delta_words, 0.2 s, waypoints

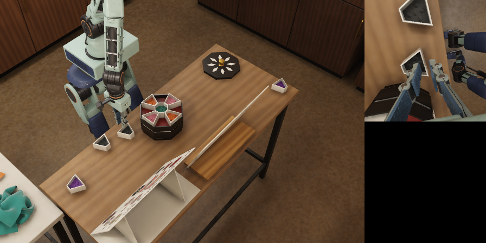R -251 1404 1113, 0 100 1, -78 -1 63, 20. Base. Camera 1479, 1 78 62, 100 -1 0

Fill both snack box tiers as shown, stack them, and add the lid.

R right 3 down 17 near 1 B500500500
